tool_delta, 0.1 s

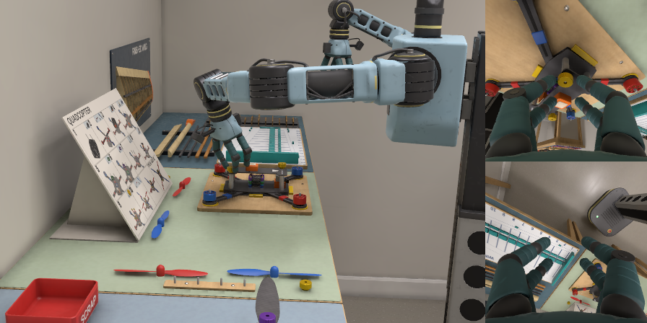R 299 255 1960, 0 100 0, 45 0 -89, 42, tips 19 -29 131, 19 29 131, -19 29 131, -19 -29 131. L -9 421 1575, 29 94 19, -55 1 84, 27, tips 19 22 131, 19 -22 131, -19 -22 131, -19 22 131. Base. Camera 509, 1 26 97, 100 -2 0

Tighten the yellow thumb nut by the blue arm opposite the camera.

R500500500t500499501i500500500m500500500r500500500 L503509498474499430499t500501500i500500500m500500500r500500500 B500500500
